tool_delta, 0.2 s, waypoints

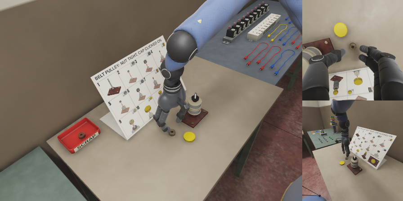R 40 671 596, 0 100 1, -86 0 -51, 39, tips 0 -32 177, 15 30 178, -15 30 179. Base. Camera 743, -5 67 74, 100 7 0

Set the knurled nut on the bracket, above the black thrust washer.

R500499506499500500501t500500500i500499500m500500500 B500500500
